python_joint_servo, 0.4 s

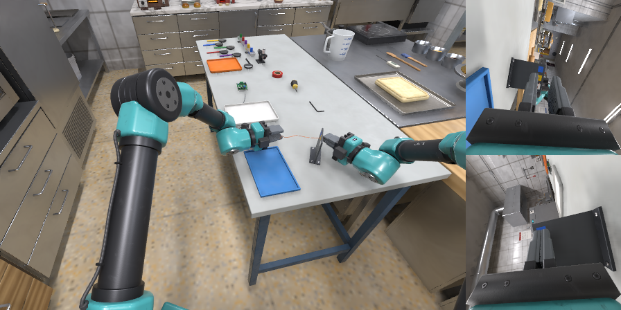R joints 7 50 85 100 55 -52, 757 -118 89, 61 79 -4, -7 1 -100, 0. L joints 3 51 89 105 55 -59, 738 60 88, 58 -82 -1, 3 1 100, 20. Camera 48 24 625, 68 21 -70, 29 -96 0
right.servo_j([0.125, 0.869, 1.486, 1.751, 0.953, -0.911])
right.gripper.move(0.000)
left.servo_j([0.057, 0.887, 1.546, 1.836, 0.966, -1.032])
left.gripper.move(0.020)

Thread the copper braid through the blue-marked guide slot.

right.servo_j([0.124, 0.870, 1.486, 1.751, 0.952, -0.911])
left.servo_j([-0.003, 0.889, 1.629, 1.946, 0.958, -1.143])
